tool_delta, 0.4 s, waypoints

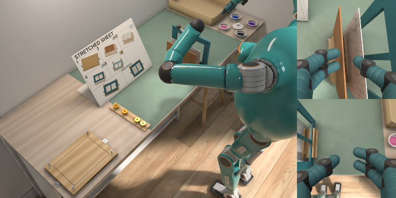R 401 900 1443, -40 86 31, 62 0 78, 20, tips 0 -19 145, 12 18 146, -12 18 146. L 164 1021 1301, -19 85 49, 71 -22 66, 20, tips 0 19 145, 12 -18 147, -12 -18 147. Base. Camera 1990, -1 74 67, 100 2 0

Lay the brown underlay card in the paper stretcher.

R500501500t500500500i500499501m500499501 L485492525498500500501t500501499i500500500m500500500 B500500500
